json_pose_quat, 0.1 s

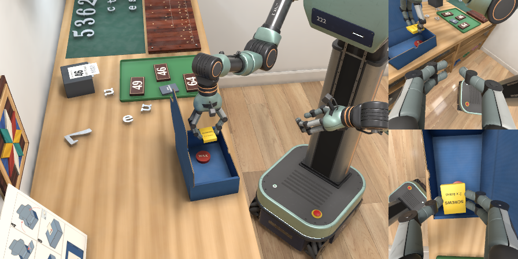R 623 -138 940, 11 14 -98, 84 -55 1, 41, tips 0 -28 145, 12 29 146, -12 31 146. L 436 95 1017, 0 -82 -57, -99 -8 11, 22, tips 0 20 145, 12 -19 147, -12 -19 146. Base. Camera 1410 553 1957, -52 -50 -69, -69 72 0
{"right": {"position": [0.623, -0.138, 0.940], "rotation": [0.035, -0.877, -0.473, -0.080], "gripper": 0.041, "thumb": [0.000, -0.028, 0.145], "index": [0.012, 0.029, 0.146], "middle": [-0.012, 0.031, 0.146]}, "left": {"position": [0.436, 0.095, 1.017], "rotation": [0.348, 0.667, -0.583, 0.307], "gripper": 0.022, "thumb": [0.000, 0.020, 0.145], "index": [0.012, -0.019, 0.147], "middle": [-0.012, -0.019, 0.146]}, "base": [0.000, 0.000, 0.000]}

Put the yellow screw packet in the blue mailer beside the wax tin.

{"right": {"position": [0.656, -0.103, 0.936], "rotation": [0.039, -0.879, -0.470, -0.072], "gripper": 0.026, "thumb": [0.000, -0.020, 0.143], "index": [0.012, 0.020, 0.144], "middle": [-0.012, 0.029, 0.146]}, "left": {"position": [0.435, 0.094, 1.017], "index": [0.012, -0.020, 0.147], "middle": [-0.012, -0.019, 0.147]}}
